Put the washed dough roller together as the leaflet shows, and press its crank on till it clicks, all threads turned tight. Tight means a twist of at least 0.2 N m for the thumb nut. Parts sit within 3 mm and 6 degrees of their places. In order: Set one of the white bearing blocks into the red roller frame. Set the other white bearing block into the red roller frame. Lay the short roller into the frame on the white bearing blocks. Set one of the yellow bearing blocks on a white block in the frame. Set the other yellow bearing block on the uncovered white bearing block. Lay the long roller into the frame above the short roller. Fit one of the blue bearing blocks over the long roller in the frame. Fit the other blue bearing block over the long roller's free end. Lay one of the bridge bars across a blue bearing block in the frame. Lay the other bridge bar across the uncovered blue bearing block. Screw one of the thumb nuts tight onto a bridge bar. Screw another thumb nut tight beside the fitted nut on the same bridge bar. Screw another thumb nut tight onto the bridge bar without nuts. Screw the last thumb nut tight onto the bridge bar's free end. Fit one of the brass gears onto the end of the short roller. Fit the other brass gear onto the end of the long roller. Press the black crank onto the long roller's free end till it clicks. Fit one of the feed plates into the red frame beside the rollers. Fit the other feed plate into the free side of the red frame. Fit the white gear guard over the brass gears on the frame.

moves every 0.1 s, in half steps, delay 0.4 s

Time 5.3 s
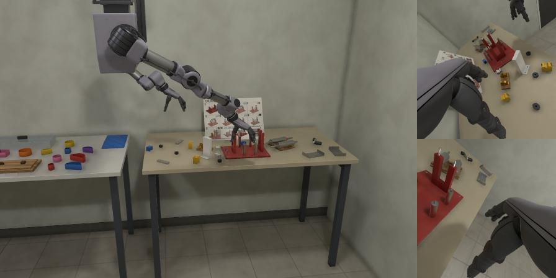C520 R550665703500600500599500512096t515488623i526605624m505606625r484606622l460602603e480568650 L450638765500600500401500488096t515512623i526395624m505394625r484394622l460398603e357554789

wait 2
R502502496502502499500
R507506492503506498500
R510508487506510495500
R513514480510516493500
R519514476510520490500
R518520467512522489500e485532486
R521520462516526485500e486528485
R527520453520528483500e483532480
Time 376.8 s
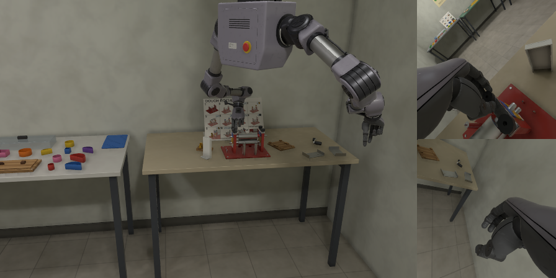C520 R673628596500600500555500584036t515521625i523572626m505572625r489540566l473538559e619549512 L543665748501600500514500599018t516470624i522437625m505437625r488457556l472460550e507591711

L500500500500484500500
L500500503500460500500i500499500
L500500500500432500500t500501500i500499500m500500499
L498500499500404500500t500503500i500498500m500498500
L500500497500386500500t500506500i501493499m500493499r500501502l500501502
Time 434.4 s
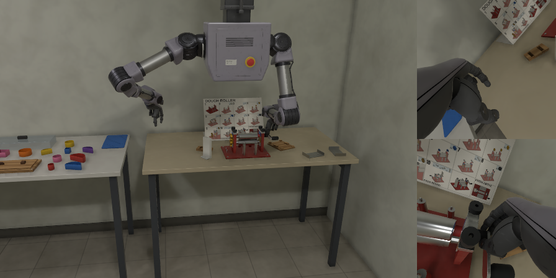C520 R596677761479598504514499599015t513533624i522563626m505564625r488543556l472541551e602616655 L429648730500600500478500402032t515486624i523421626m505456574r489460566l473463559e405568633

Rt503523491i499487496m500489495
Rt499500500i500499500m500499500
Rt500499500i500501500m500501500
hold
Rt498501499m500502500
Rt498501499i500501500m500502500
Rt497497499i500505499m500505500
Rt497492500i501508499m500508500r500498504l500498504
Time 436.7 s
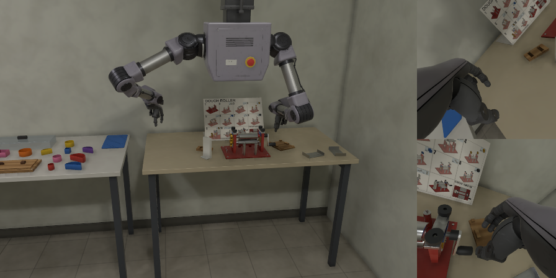C520 R611666757484598510529495595038t514519625i523572625m505573625r489540566l473537559e617610648 L429648730500600500478500402032t515486624i523421626m505456574r489460566l473463559e405568633

R590554461505560476500
R585560464501552480500
R578564470500546482500
R555562479500532488500
R530556486499520492500
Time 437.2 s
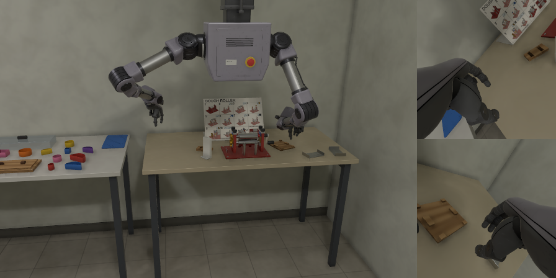C520 R636676747509598519570480568037t515521625i523572625m505573625r489540566l473537559e619607643 L429648730500600500478500402032t515486624i523421626m505456574r489460566l473463559e405568633

R513540492499510496500
R504524499
R502512500
R500504500
hold
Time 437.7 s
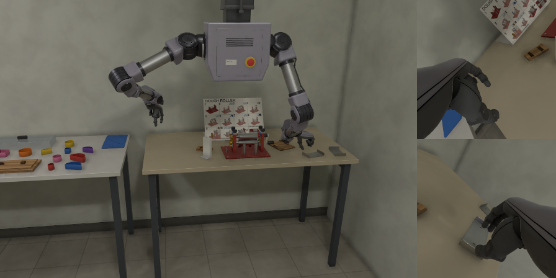C520 R653690740527595514586470541037t515521625i523572625m505573625r489540566l473537559e616612652 L429648730500600500478500402032t515486624i523421626m505456574r489460566l473463559e405568633

hold
R498506498t500502500i500499500m500498500
R496512498500502500500t500506500i500495500m500495500
R496518498i499492500m500495500
R498518500t500506500i500496500m500495500
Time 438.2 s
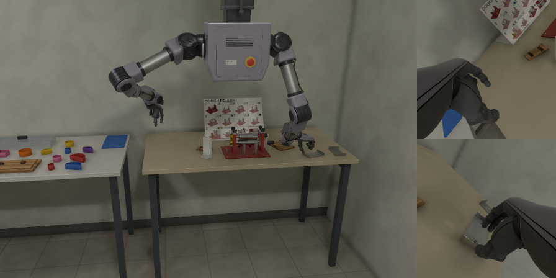C520 R654694739528595513586469540037t515521625i523572625m505573625r489540566l473537559e615613654 L429648730500600500478500402032t515486624i523421626m505456574r489460566l473463559e405568633

R500522500t500505500i500495500m500495500
R500526500t500505499i500498500m500497499
R500524500t501516495i499492498m500493497r500501498l500501498
R500518500t500501500i500499500m500499500r500500501l500500501
Rt500505498i500497499m500497499r500500499l500500499
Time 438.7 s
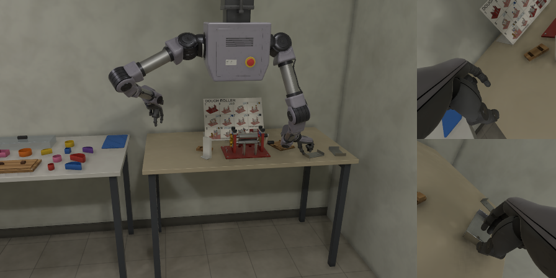C520 R654697739528595513586469539024t515528625i522566625m505566626r489540566l473537559e613614655 L429648730500600500478500402032t515486624i523421626m505456574r489460566l473463559e405568633

R500502500t501510496i500495498m500494498r500500497l500500498
Rt500494502i500502501m500501501r500500501l500500501
Rm500504502r500500502l500500502
Rt499490503i500506502m500502502
R500502500m500496500
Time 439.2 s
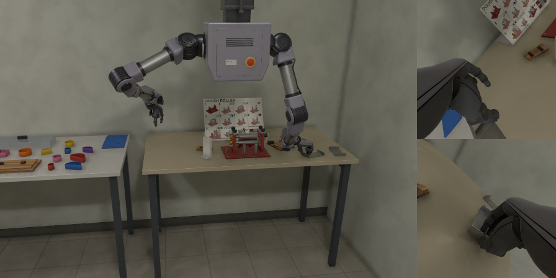C520 R654701739528595513586469539008t515537622i522560624m505561624r489540565l473538558e612615658 L429648730500600500478500402032t515486624i523421626m505456574r489460566l473463559e405568633

Ri500501500m500495500
Rt500496501m500495500
Rm500496500
Rm500495500
Rm500495500
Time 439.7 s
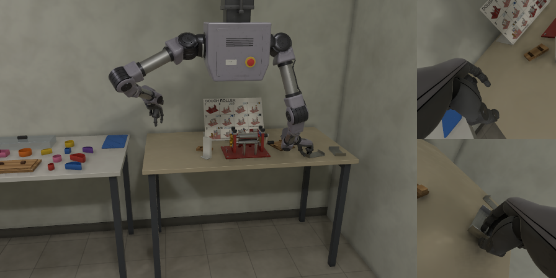C520 R654701739528595513586469539012t515535623i522564626m505559625r489540566l473538560e612615658 L429648730500600500478500402032t515486624i523421626m505456574r489460566l473463559e405568633

Rt500505499i500495499m500497498
Rt502522492i499486496m500490494r500500497l500500498
Rt505536481i498479492m500484489
Rt505535480i499482492m500481488r500500497l500500497
R500496500i499482492m500480488r500500497
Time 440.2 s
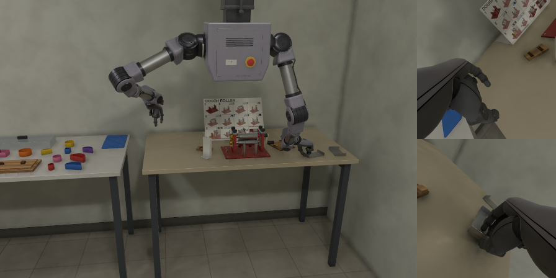C520 R654701739528595513587469539008t515535623i522564625m505552625r489540566l473538560e612615658 L429648730500600500478500402032t515486624i523421626m505456574r489460566l473463559e405568633

R500490500m500479487l500500498
R500482500r500500497l500500498
R500476500m500480487r500501497l500500498
R500468500
R500464500i499482491r500501497l500501498
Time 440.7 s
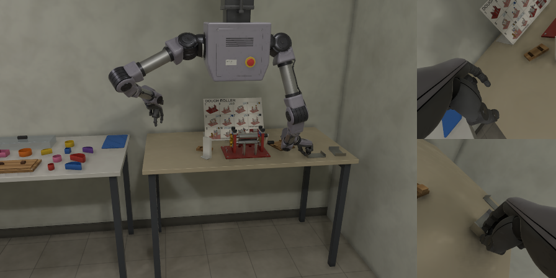C520 R653701739528595513587469539000t516542622i521556624m505551624r489540561l473538556e612615658 L429648730500600500478500402032t515486624i523421626m505456574r489460566l473463559e405568633

R500474500
hold
R500498500t504532481r500501499l500501498
hold
R500496502
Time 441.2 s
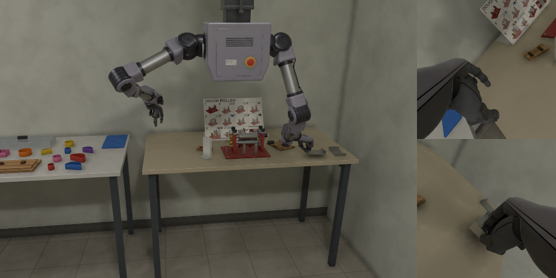C520 R653694739528595513587469539000t516542622i521556624m505551624r488542557l473538553e614613655 L429648730500600500478500402032t515486624i523421626m505456574r489460566l473463559e405568633

R495478507500492500500
R486454516500482500500
R468434532500466498500
R450424546500452498500
R439424553500440498500
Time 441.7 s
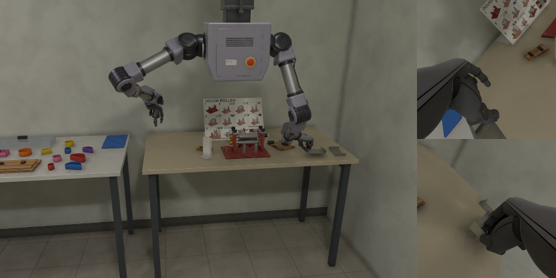C520 R653693739528595513586469540000t516542622i521556624m505551624r488543556l472539551e614613654 L429648730500600500478500402032t515486624i523421626m505456574r489460566l473463559e405568633

R439430551500432498500
R442438545500430498500
R444444541502430500500
R447448540502430500500t503531482i498481491l500501500
R449450538502430500500
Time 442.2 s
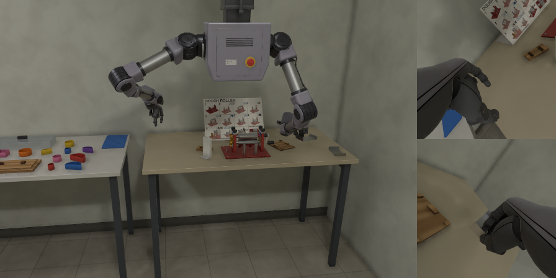C520 R642676749522595522565468569000t516542622i521556624m505551624r488543556l472539551e619608647 L429648730500600500478500402032t515486624i523421626m505456574r489460566l473463559e405568633

R449452534502430500500
R454456532502434500500
R454458530502436500500
R452458532502436500500
R450460530502434500500
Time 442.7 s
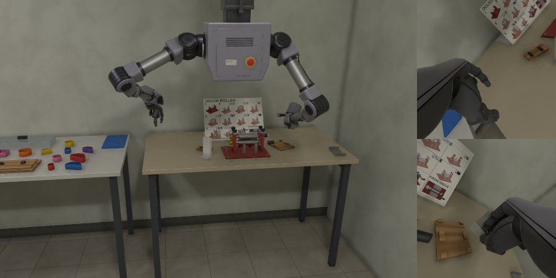C520 R628662760506595532513468594000t516542622i521556624m505551624r488543556l472540551e631601645 L429648730500600500478500402032t515486624i523421626m505456574r489460566l473463559e405568633

R450462528500434500500
R448464528500434502500
R446464527500432502500
R442466527500432502500
R436466526500430502500
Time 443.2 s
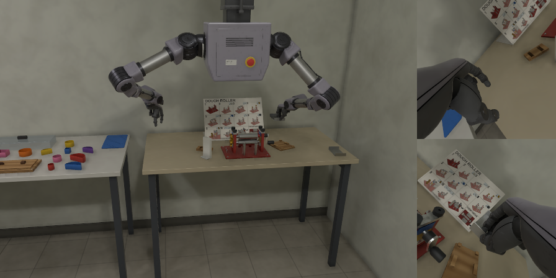C520 R615652767488594532460466585000t516542622i521556624m505551624r488543556l472540551e646594654 L429648730500600500478500402032t515486624i523421626m505456574r489460566l473463559e405568633

R428472525500430502500
R423482523500428502500
R419504520500428502500i498481490
R423534517500428502500
R434564510498430502500
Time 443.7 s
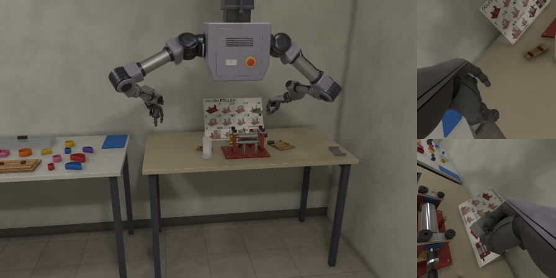C520 R599643774472594520419465548000t516542622i521556624m505551624r488543556l472540551e655590676 L429648730500600500478500402032t515486624i523421626m505456574r489460566l473463559e405568633

R451590504498432500500
R468608502498436500500t502531483
R480614499498446500500
R488600499496462498500
R495576495498480498500
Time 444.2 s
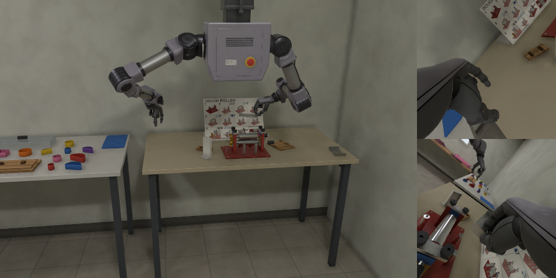C520 R581651777463593501407464492000t516542622i521556624m505551624r488543556l472540551e627610699 L429648730499600500478500402032t515486624i523421626m505456574r489460566l473463559e406568633

R498550498
R502532496
R500518500
hold
hold
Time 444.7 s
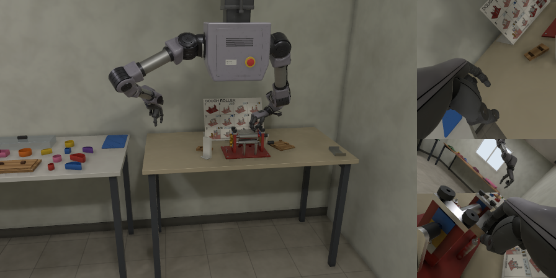C520 R577674776464593488416463462000t515542622i521555624m505551624r488543556l472540551e604609721 L429648730500600500478500402032t515486624i523421626m505456574r489460566l473463559e406568633

hold
R502500500496504498500
R504500502496506498500
R504502502497506496500
hold
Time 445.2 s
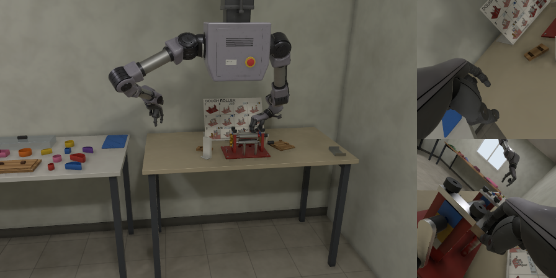C520 R577678776465593488415463462000t515542622i521555624m505551624r488543556l472540551e603608723 L429648730500600500478500402032t515486624i523421626m505456574r489460566l473463559e405568633

R498504500
R498504500t503530483i498480489m500480486
hold
R500500500
hold
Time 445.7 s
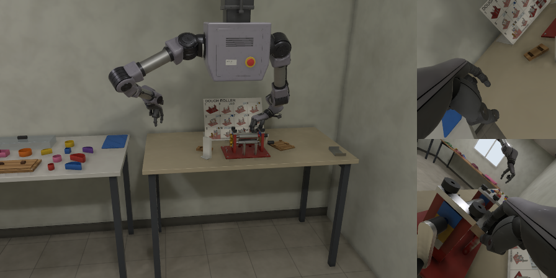C520 R577678776467594487413465466000t515542622i521555624m505551624r488543556l472540551e603608723 L429648730500600500478500402032t515486624i523421626m505456574r489460566l473463559e405568633

hold
R500500500502500496500
R498500498503500494500
R496502498502500496500
R498504498
R500506500
R500508500
